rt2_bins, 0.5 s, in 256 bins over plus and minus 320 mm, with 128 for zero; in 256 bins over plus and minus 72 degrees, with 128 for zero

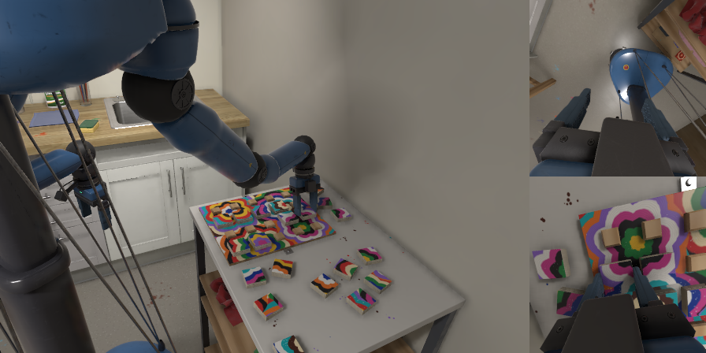R 621 -257 883, -13 -22 -97, -87 50 0, 53. L 147 224 906, 0 0 -100, 0 -100 0, 94. Base. Camera -293 -671 1571, 73 47 -49, 56 -83 5

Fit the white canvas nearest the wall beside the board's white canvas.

0 128 128 126 128 128 129 72 128 128 128 128 128 128 0 128 128 128
